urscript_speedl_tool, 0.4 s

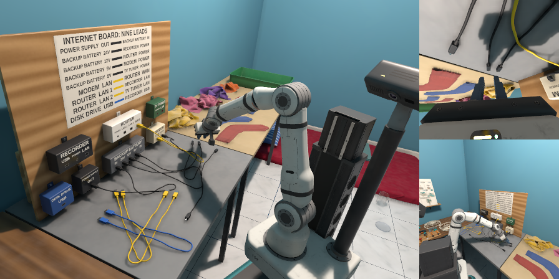R 24 633 1222, -21 76 62, -95 0 -31, 21. Base. Camera 1457, 5 47 88, 100 -10 0

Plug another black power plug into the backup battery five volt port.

speedl(in_tool([0.028, 0.002, 0.102, 0.12, 0.00, 0.14]), a=5)
rq_move(207)
set_base([0.000, 0.000, 0.000])
